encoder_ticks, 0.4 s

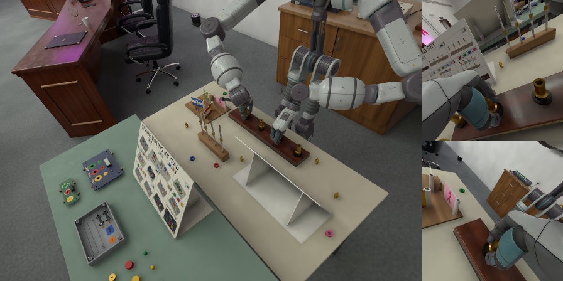R joints 74 18 -100 86 93 -98 -137, 484 -11 59, 0 1 -100, -88 -47 -1, 24, tips 21 36 153, 34 79 155, 9 81 154. L joints 18 54 -48 124 8 -73 75, 479 240 59, 0 -3 -100, -97 -23 1, 26, tips 22 -33 153, 34 -78 155, 9 -80 155. Torso joints 566. Base. Camera 1160 815 1017, -31 -61 -73, -80 58 -14
2885,2257,906,3031,3109,932,488,24,21,36,153,34,79,155,9,81,154,2258,2662,1504,3457,2140,1218,2897,26,22,-33,153,34,-78,155,9,-80,155,566,0,0,2048

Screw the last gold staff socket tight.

2901,2239,878,3037,3084,910,431,21,21,35,153,33,76,155,9,76,155,2248,2625,1515,3456,2094,1134,2954,20,22,-35,153,33,-74,155,9,-74,155,566,0,0,2048
